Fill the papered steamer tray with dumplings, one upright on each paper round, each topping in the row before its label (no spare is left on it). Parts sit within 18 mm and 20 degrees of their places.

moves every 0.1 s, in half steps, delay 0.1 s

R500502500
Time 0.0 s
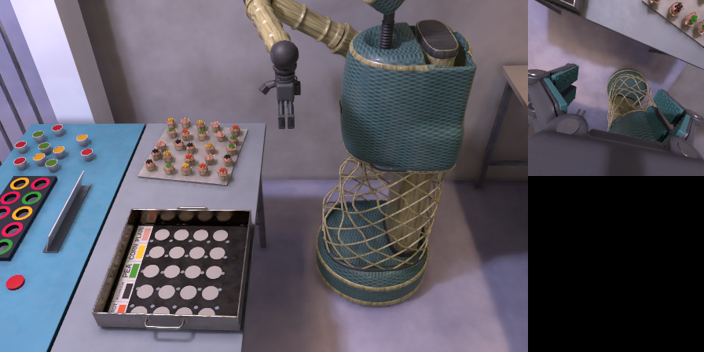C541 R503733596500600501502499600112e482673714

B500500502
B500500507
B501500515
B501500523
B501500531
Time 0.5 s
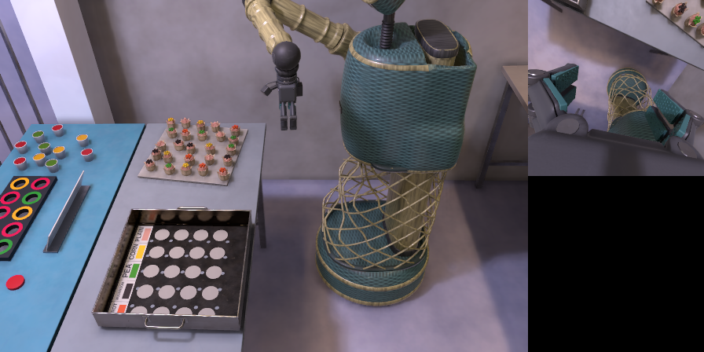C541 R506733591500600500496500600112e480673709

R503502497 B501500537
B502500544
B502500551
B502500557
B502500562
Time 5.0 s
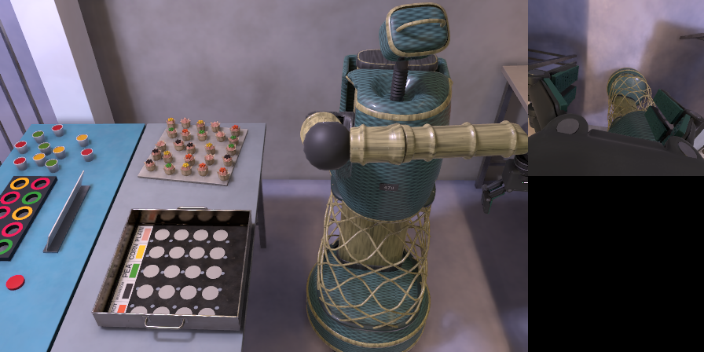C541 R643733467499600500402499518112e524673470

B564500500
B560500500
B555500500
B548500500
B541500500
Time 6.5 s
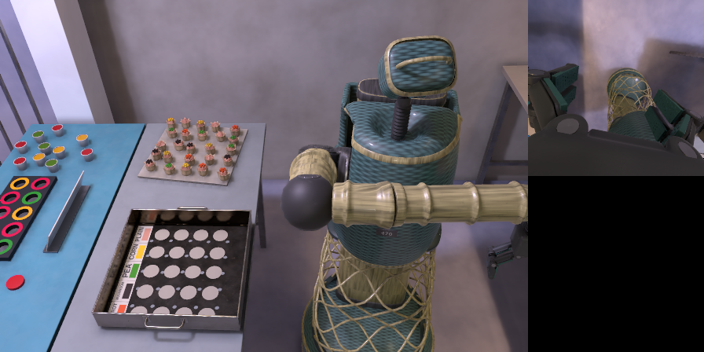C541 R627733425499600500403499526112e507673434

B502500449
R498502499 B503500442
B503500436
B503500431
B503500427
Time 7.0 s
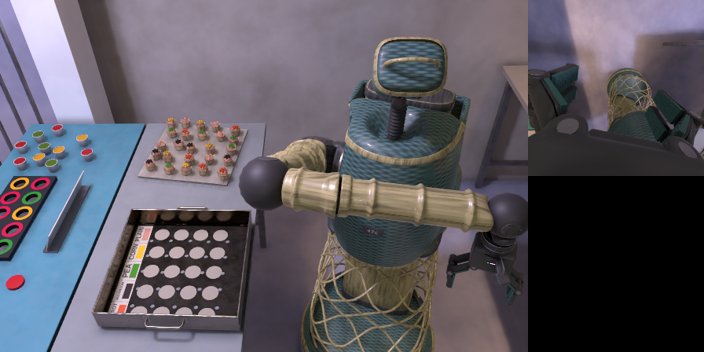C541 R598733417500600500411499546112e484673452

R499502502 B503500423
B503500420
B503500417
B504500416
B504500416
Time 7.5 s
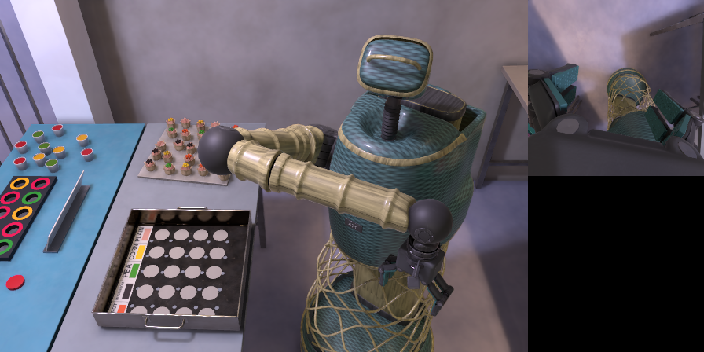C541 R559733417500600500429499571112e460673485

B504500417
B503500418
B503500420
B503500423
B503500427
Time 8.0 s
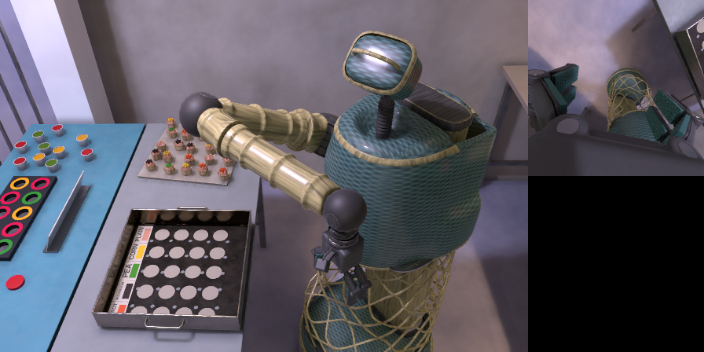C541 R517733431500600501456500590112e446673523

B503500432
B503500437
B503500443
R501502498 B502500450
B502500458
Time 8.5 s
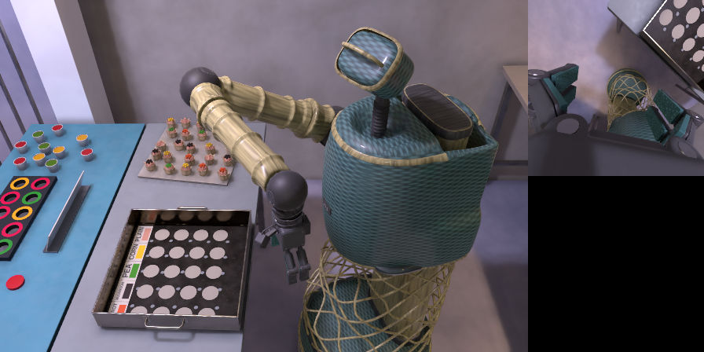C541 R494733446500600500476500597112e444673553

B502500465
R501502498 B501500473
B501500482
R504502498 B501500491
R503502497
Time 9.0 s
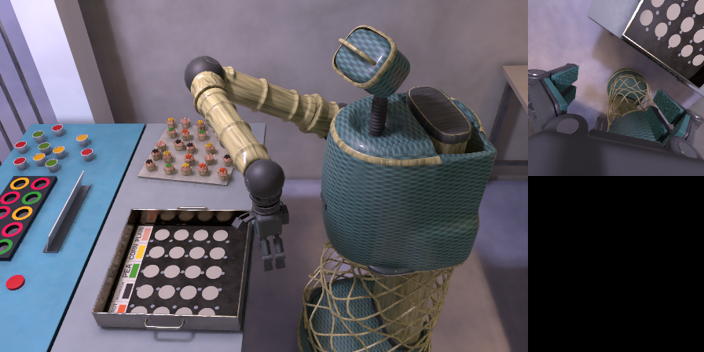C541 R487733453500600500483500599112e445673565

hold
hold
hold
hold
R495502522
R486502548
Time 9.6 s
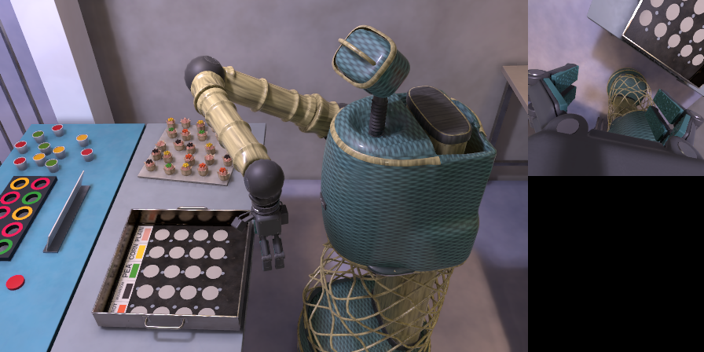C541 R487733454500600501483499599112e445673566

R478504575500504500500
R474506589500506500500
R470508600500508500500
R471512605500512500460
R469516608501516498460
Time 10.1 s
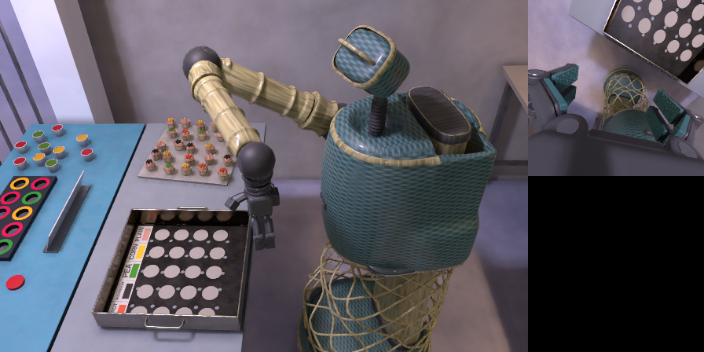C541 R480734478500600500490500599110e441675591

R470518607501518498460
R469520604503520500462
R470522607503522500500
R470524607503524500500
R469528604500526500500
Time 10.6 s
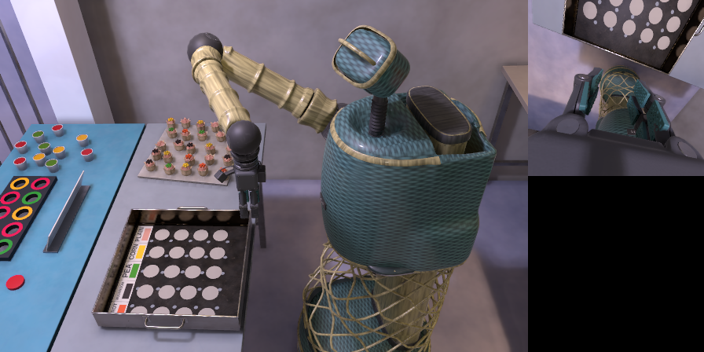C541 R472739506500600500509500600054e442679623

R471530603500526500500
R471532603503526500500
R471534603503528500500e531538608
R469538601502530501500
R469540601500530500500
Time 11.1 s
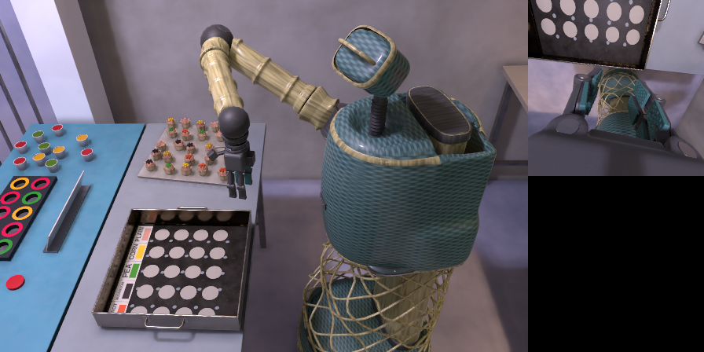C541 R465747531500600500531500595054e450689653

R472542598501528498500
R473544597503528500500
R471546595502528501500
R471548595502526501500e557558595
R472550598500526500500e561564586
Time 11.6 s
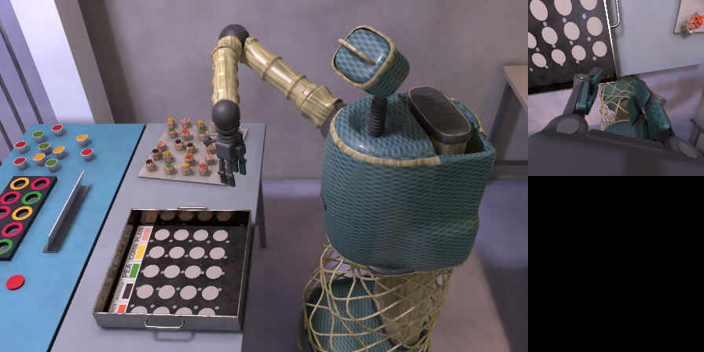C541 R457758558500600500555500584054e465703681

R471552595502524501500e566564584
R473552594502524501500
R472554591502522501500
R472556591502518501500
R472558591502516501500
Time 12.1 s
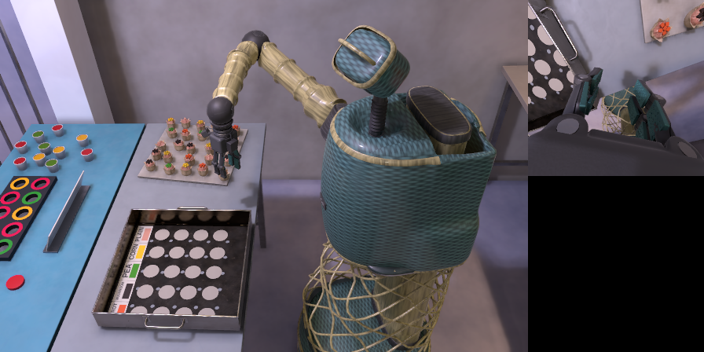C541 R450772584500600499572500570054e484719701

R472560591502514501500
R474562589502510501500
R475560585502508501500
R477550569
R484536549
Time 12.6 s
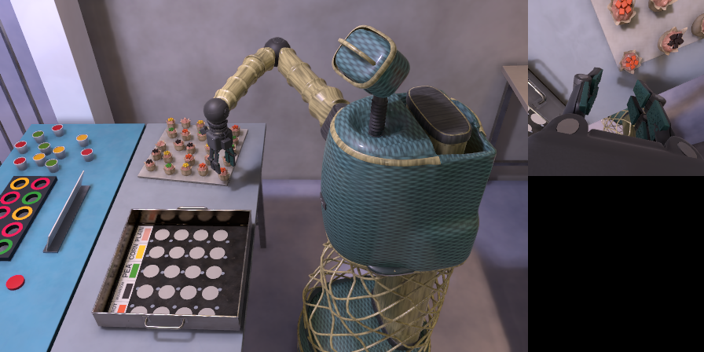C541 R443788607500600499579500562054e503733713

R491520524
R497506507
hold
hold
R502508504500502500500
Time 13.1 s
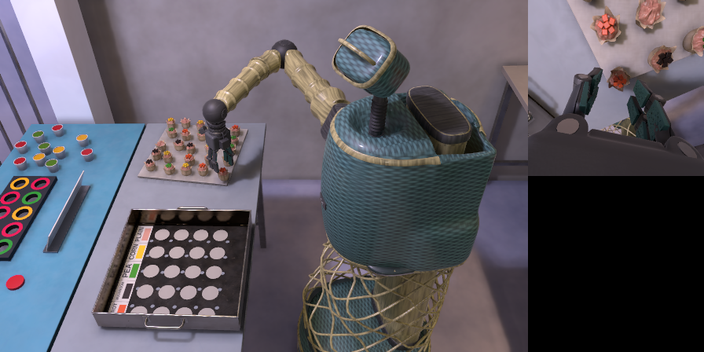C541 R442792612500600500578500562054e506734714

R504520511
R502542510
R500558503
R498556499
R500538497
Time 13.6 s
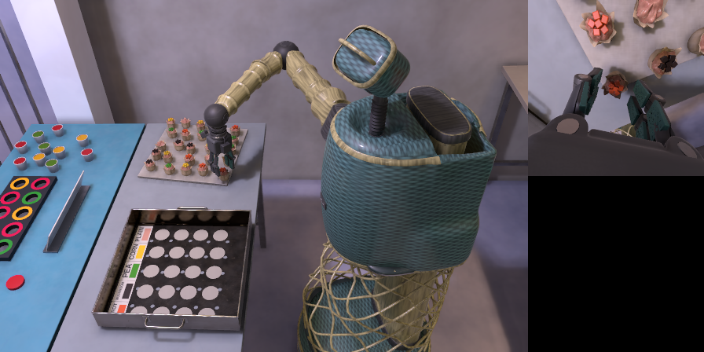C541 R442802614500600500579500561054e507737715

R501522498
R501512498
R500506500
hold
hold
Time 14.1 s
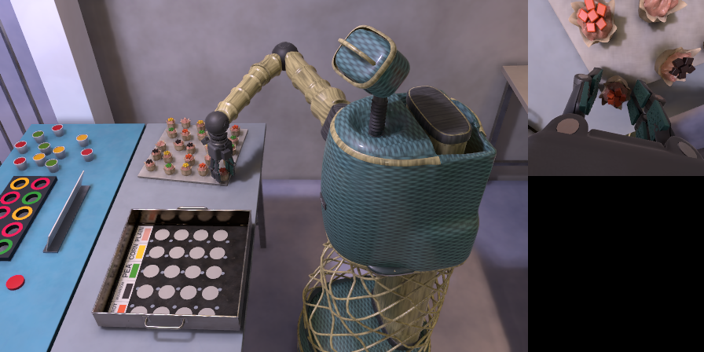C541 R442805614500600500579500561054e507737715

R501502498500500500487
hold
hold
hold
R500500500501500498497
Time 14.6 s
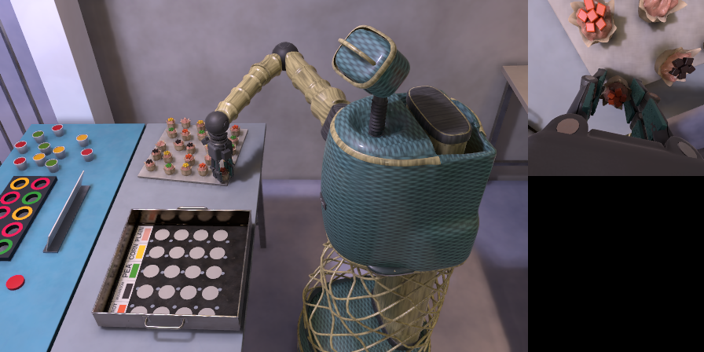C541 R442805614500600500579500561041e507737715

hold
hold
hold
R501478498
R501452496
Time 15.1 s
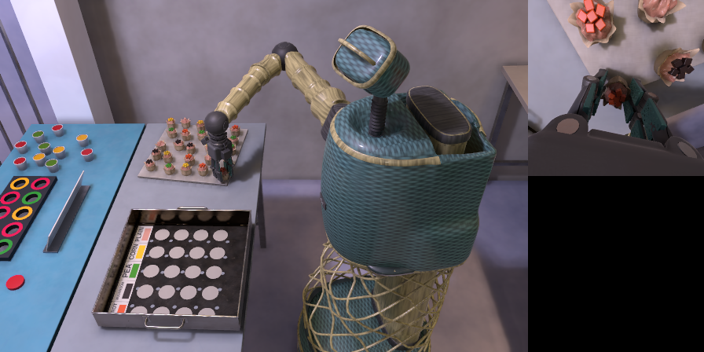C541 R442805614501600500579499561039e507737715

R496428486
R491420472500498500500
R480430442500496500500e437466472
R469448415500494500500
R463472400501492498500
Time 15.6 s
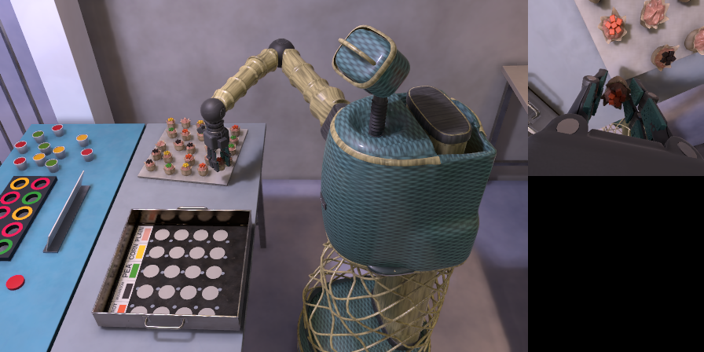C541 R439786605500600500578500563039e495729709

R461488396500490500500
R462496394499486502500
R461500393500482500500
R459502392500480500500e401474412
R459504392499480502500
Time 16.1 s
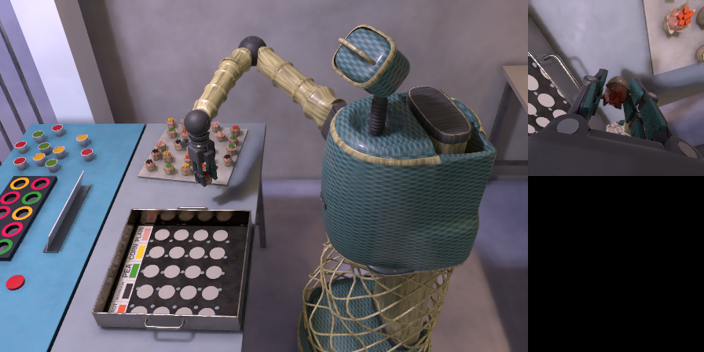C541 R428783578501600501569499572039e466717687

R461502393497478500500
R461500393497476500500
R461502393499474502500
R461504393499474502500e433494405
R461502393499474502500
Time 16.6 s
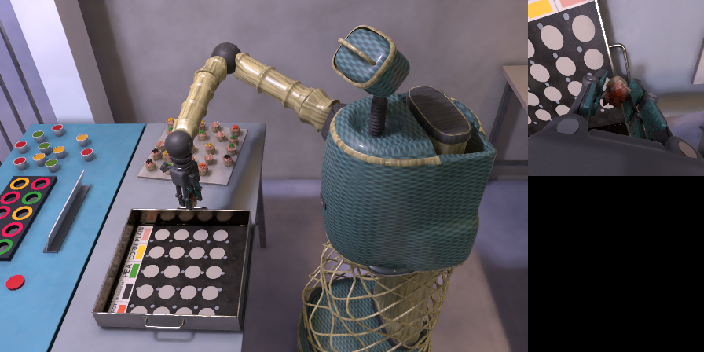C541 R417783546501600501550499587039e446713662

R458502393499474502500
R458502393499474502500
R461502393499474502500
R459502395499476502500
R459502395499478502500e464508399
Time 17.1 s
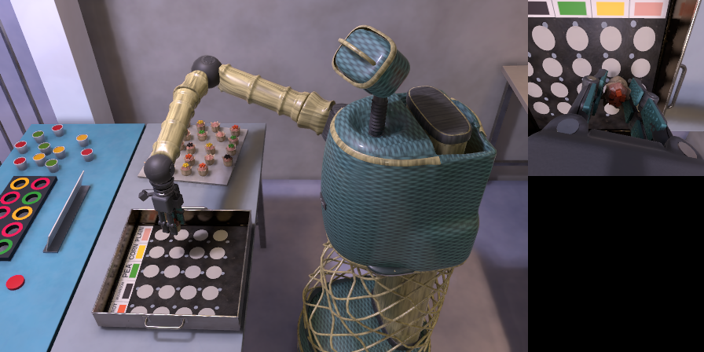C541 R406783518501600501529499596039e433711634

R459502395499478502500e468512399
R459502395499480502500
R458502393499482502500
R458504393497484503500
R456504395497488503500
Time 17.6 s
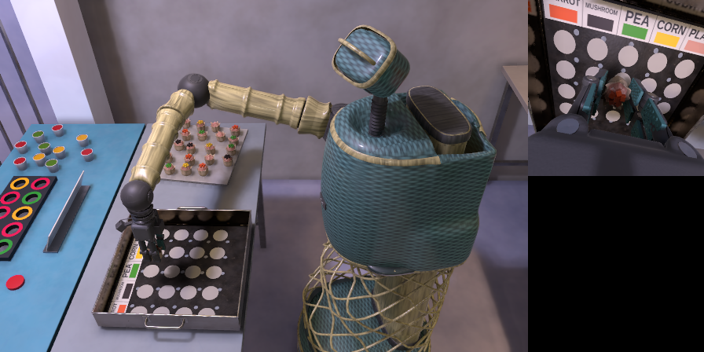C541 R395784489501600500511499599039e426714605

R458508399499492502500
R462528404
R466554415500498503500
R475578446
R485588475
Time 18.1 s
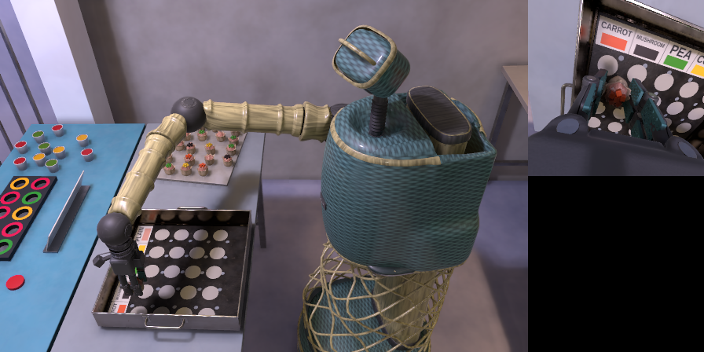C541 R386793466501600501507499600039e424721579

R492578494
R497560500
R499540502
R499526502
R499512502
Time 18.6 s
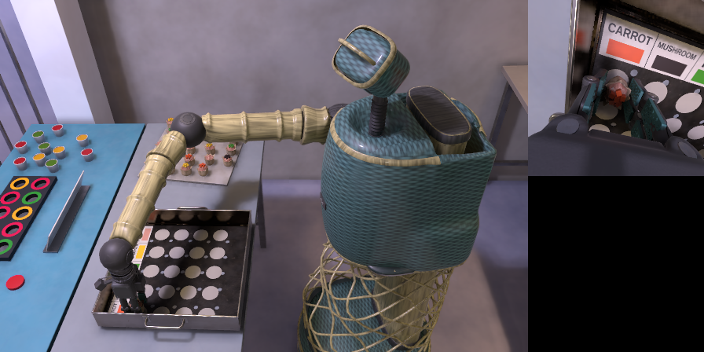C541 R386807465500600501507499600039e424729577

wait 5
R500502500
hold
hold
R502502501500500500510
hold
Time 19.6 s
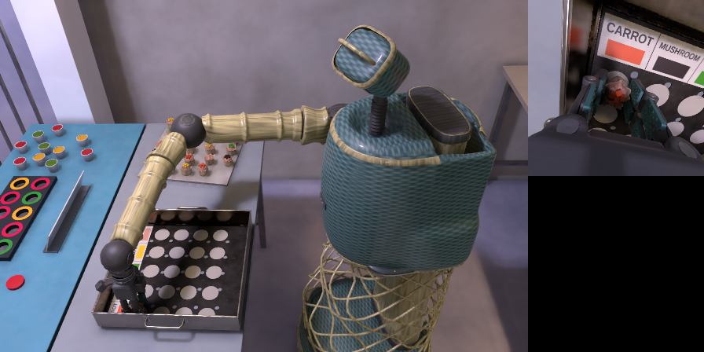C541 R385808465500600500507500600039e424729577

hold
hold
R500488500
R500466500
R499442504
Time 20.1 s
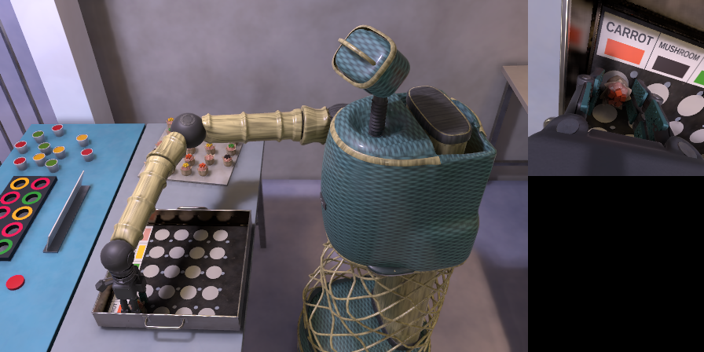C541 R385806466500600500507500600049e424727578

R501424511
R501424537e503460544
R500440572e501468578
R500466598500504500505e500480601
R501488609500506500500
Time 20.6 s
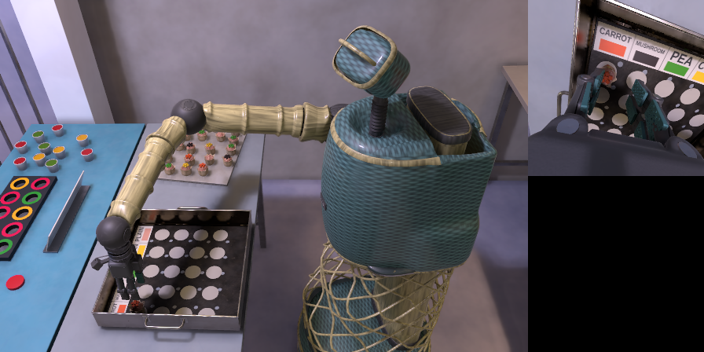C541 R385788476500600500508500600049e424718593

R503500611501508498500
R502502612501510498500
R499504612501512498500
R499504612501514498500
R502504612501514498500
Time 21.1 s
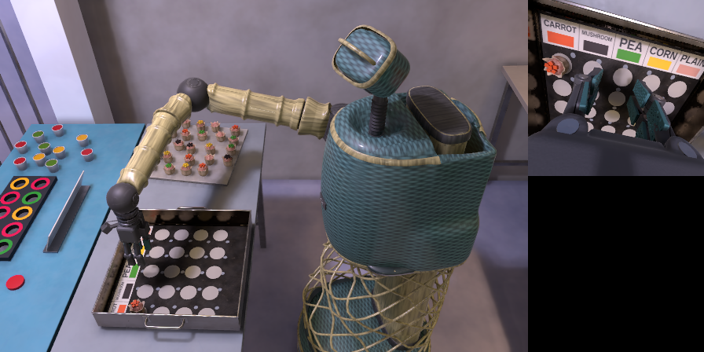C541 R386787509499600500518500598054e428716621

R503502611501516498500
R503502611501518498500
R501502609500518500500e536508599
R500502611500518500500
R500504611501520498500
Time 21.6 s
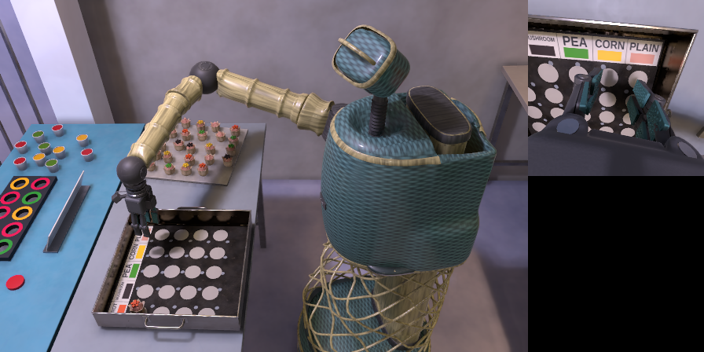C541 R386787536499600500531501595054e437717647

R501502609501520498500
R501502609501518498500
R500500611501518498500
R501502609500518500500e552514579
R501502609500518500500e555514575
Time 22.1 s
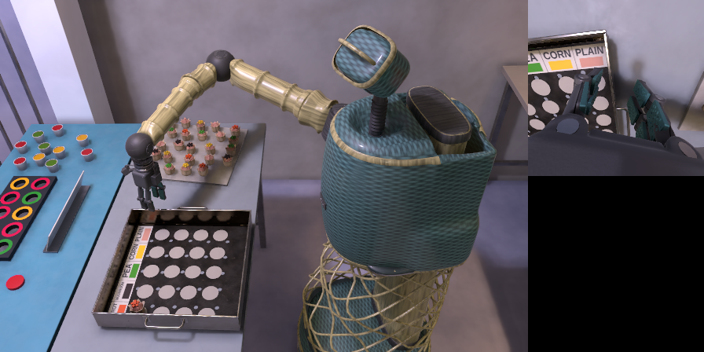C541 R387787569500600500549501587054e450719670

R501502609501516498500e557514572
R501500609501514498500
R501502609501514498500
R501502609502512501500
R501502609502510501500
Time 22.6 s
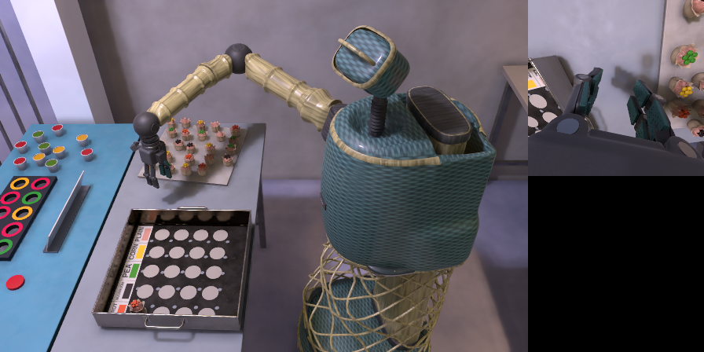C541 R387788598500600500560500580054e466722688

R501506609500508500500
R500512608501506498500
R501522591e547522538
R502528564502502501500e533524527
R502526535
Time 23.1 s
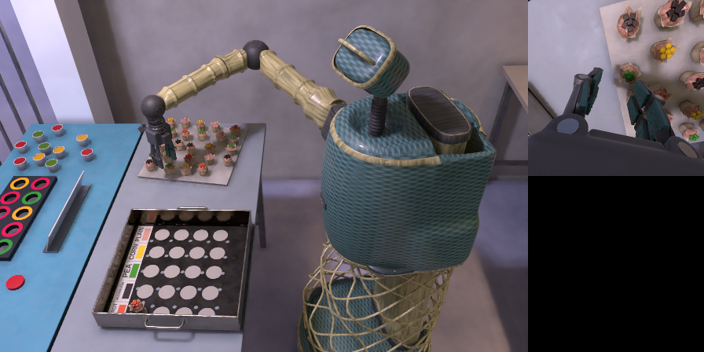C541 R387792624500600499564500577054e480728700

R500512513
R500504500
R501500498
R501500498
hold
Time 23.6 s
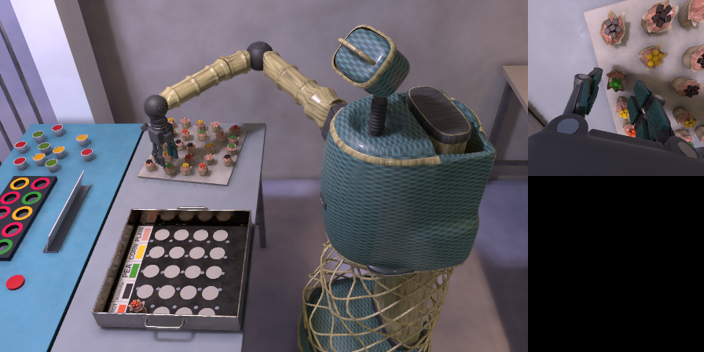C541 R387793626500600500564500577054e481728701

hold
R499502494
R501500496
hold
R501500498
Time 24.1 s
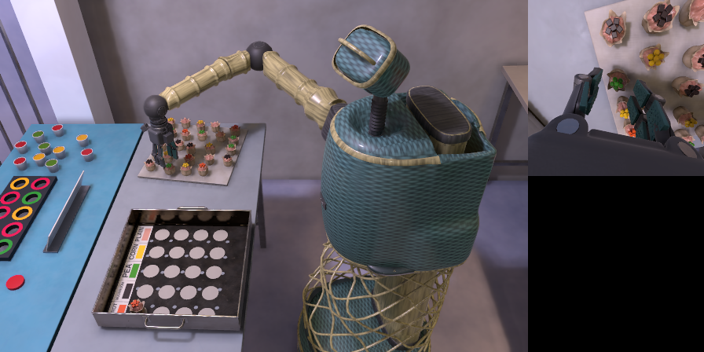C541 R387793625500600500564500577054e481728701

hold
R501506498
R501532498
R503556500
R500558500
R500546500
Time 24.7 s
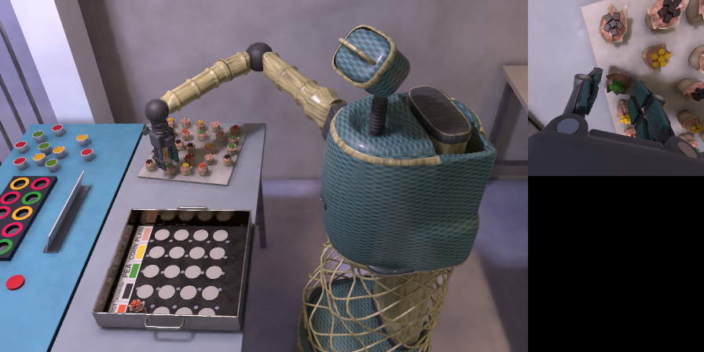C541 R388801625500600500564500577054e480730701

R501530498
R501516498500500500500
R501506498
hold
R501500498500500500491
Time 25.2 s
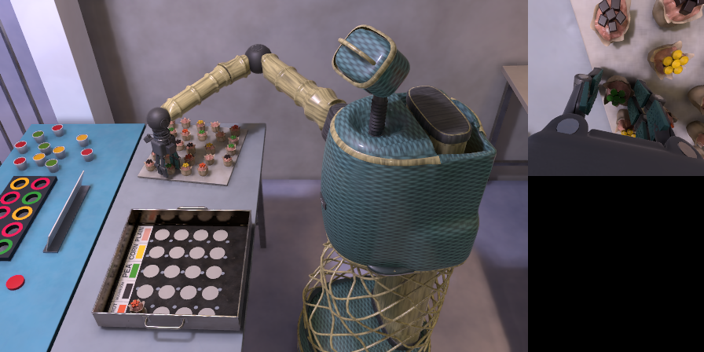C541 R388806625500600500564500577054e480731700

hold
hold
hold
R500502500500500500497
hold
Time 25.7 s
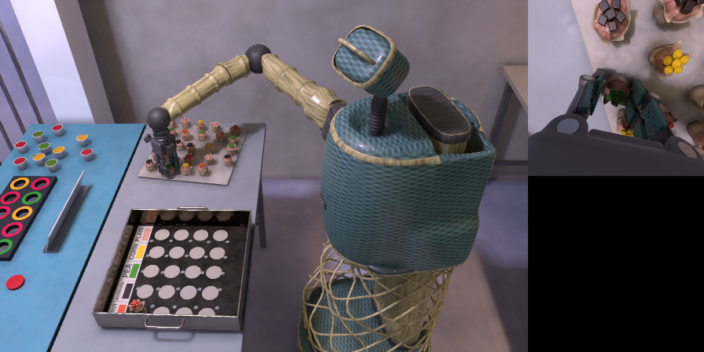C541 R388806625500600500564500577044e480731700

R501502498500500500496
R501502498
hold
hold
R501480498
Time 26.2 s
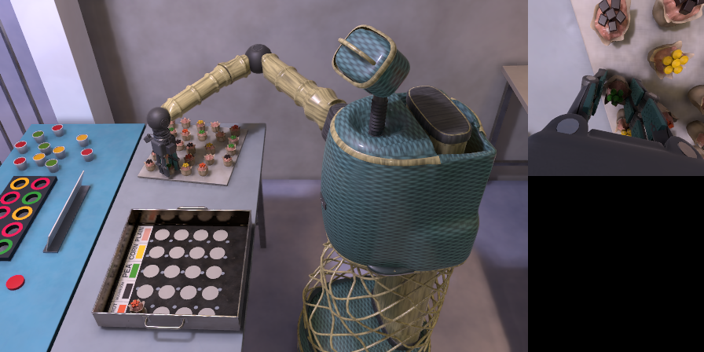C541 R388806625500600500564500577040e480731700

R501454498
R500426487
R501416473
R501428442500496500500e472478477
R501448413501494498500
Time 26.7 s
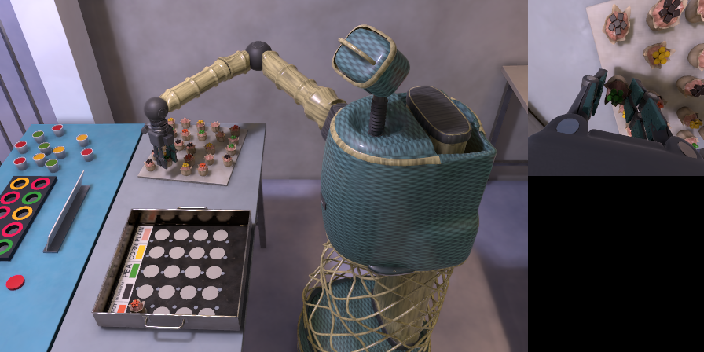C541 R388790621500600500564501577039e478726699

R501470395501490498500
R502484390500486500500
R503496389500482500500
R501500388500480500500e438486440
R501502385500478500500e440490438
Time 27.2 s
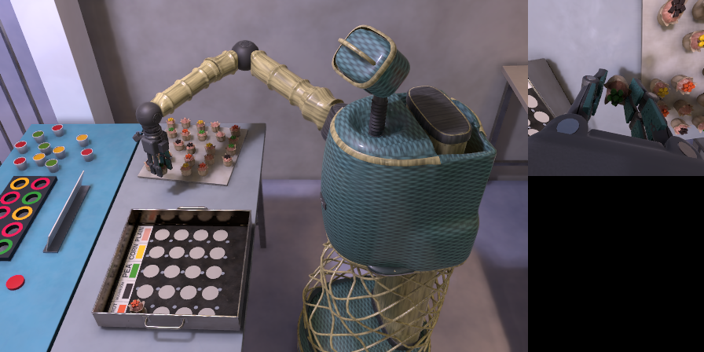C541 R388784591500600501552499585039e462720684

R501502388500476500500e442488435
R503502389500476500500e443488431
R503502389499476502500
R501500388497474500500
R501500388498474499500
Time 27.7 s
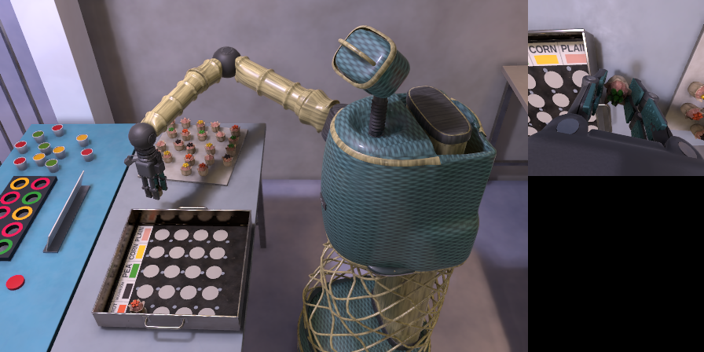C541 R388784561500600500532500595039e447717665

R503502389500476500500
R503502389499478502500e454496417
R503502389499480502500e457500416
R502502390499484502500e459498410
R501504388500486500500e462500404
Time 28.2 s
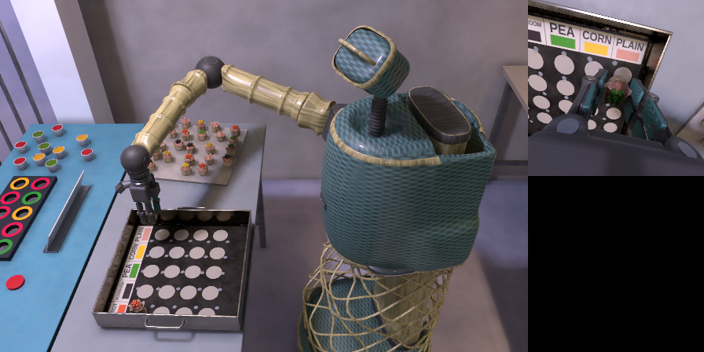C541 R388784531500600500512500599039e434715641

R502512390500490500500e466502405
R501532398499494502500
R501552410
R501574439
R501584467
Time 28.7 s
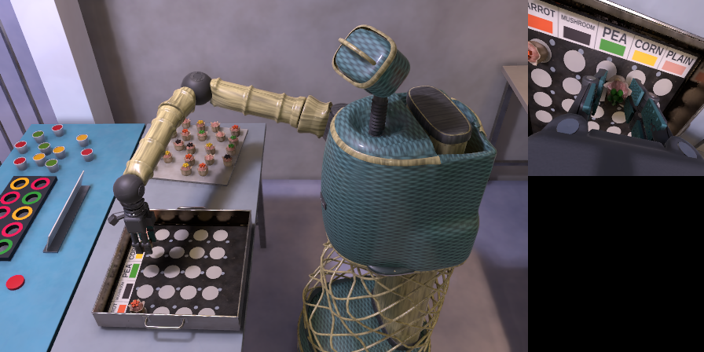C541 R388792507500600500507500600039e427719618

R499574489
R500558497
R500538500
R502524501
hold
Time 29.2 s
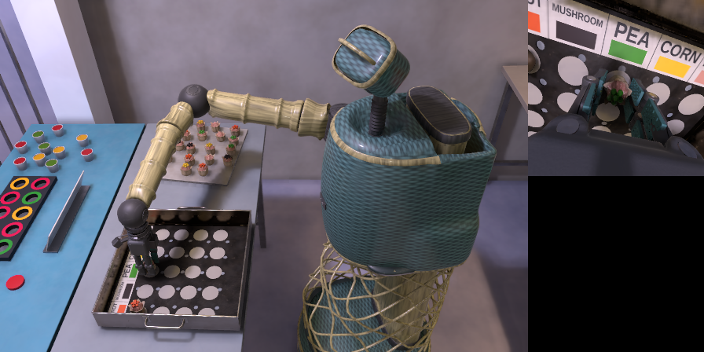C541 R388808504500600500507500600039e425726616

hold
R500502500
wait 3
R500502503
hold
hold
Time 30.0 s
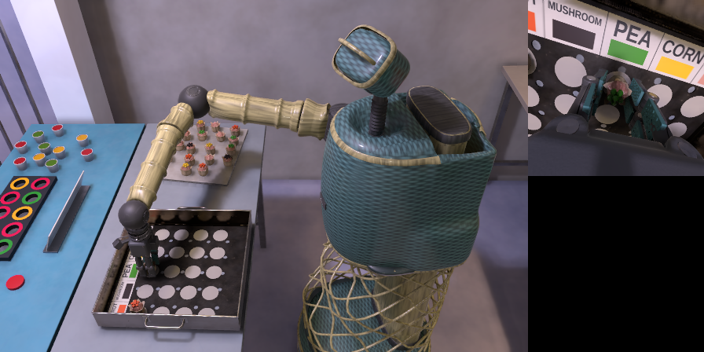C541 R388808505500600500507500600040e425726616

hold
R500502500500500500512
hold
hold
hold
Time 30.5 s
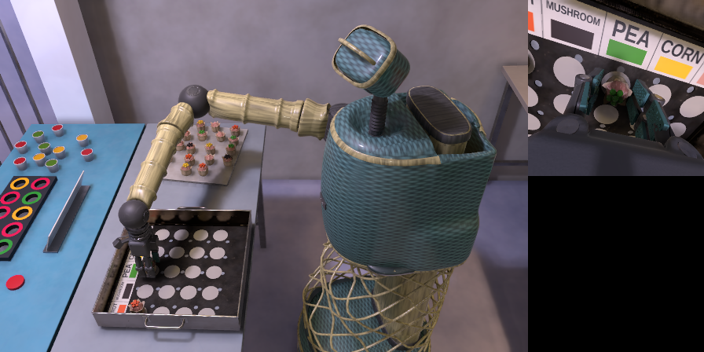C541 R388808505500600500507500600052e425726617

R501498498
R500478500
R502452501e503482505
R505428509
R512418523
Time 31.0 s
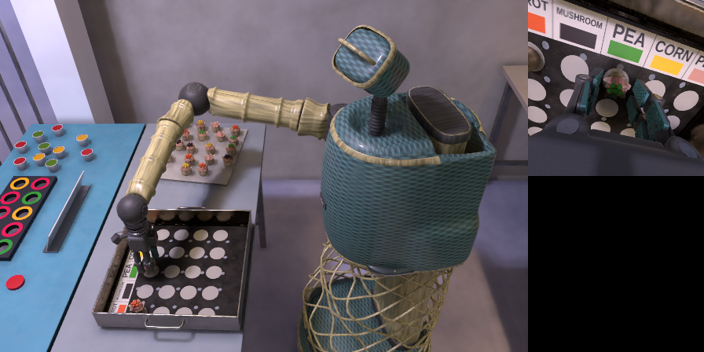C541 R389799506500600500507500600052e426722618

R524430553
R537456584501500498503
R543480602501504498500
R545496606501506498500
R545504606501506498500e544504608
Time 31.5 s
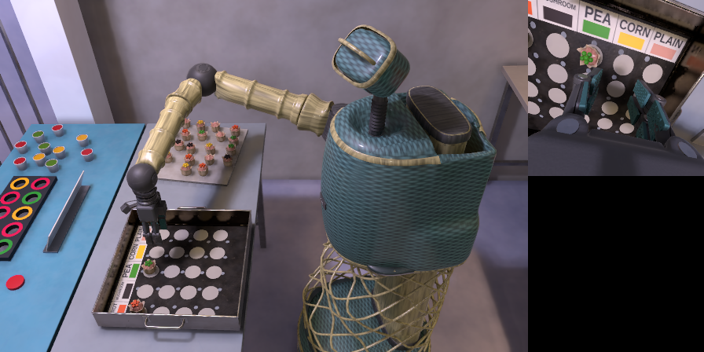C541 R399788530499600500510500599055e434715640

R545504606500508497500e548510606
R547504608501510498500e553510605
R547502608501510498500
R548504606501510498500
R547504608501512498500
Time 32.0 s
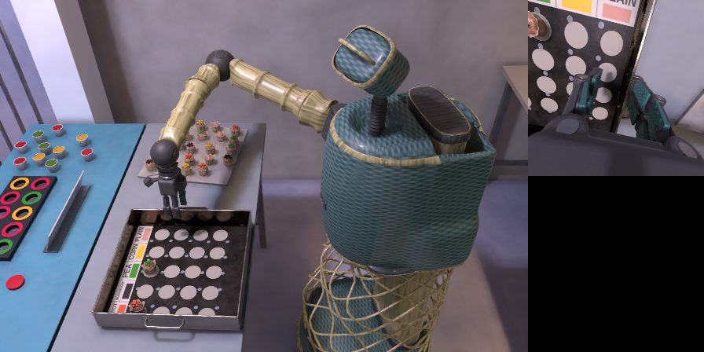C541 R412788558499600500519501598055e449717668

R547504608501512498500
R547502608501512498500
R547504608501512498500
R545504606501512498500e591532587
R547504608501512498500
